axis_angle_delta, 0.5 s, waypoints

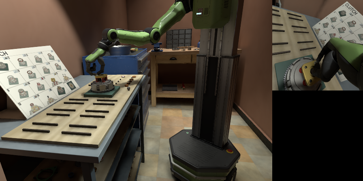R 739 -232 931, 0 0 -100, 99 -17 0, 1, tips 17 34 107, 19 54 108, 7 45 70, -10 41 63. Base. Camera 1144 554 1121, -62 -72 -31, -75 66 -5

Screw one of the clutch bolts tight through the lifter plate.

position: 0.0 0.1 -0.1; rotation: 0.56 0.59 0.58 0.1; gripper: 0.4; thumb: -0.6 -0.1 -0.1; index: 0.6 0.4 0.0; middle: 0.0 0.0 0.0; ring: 0.0 0.0 0.0
base: 0.0 0.0 0.1
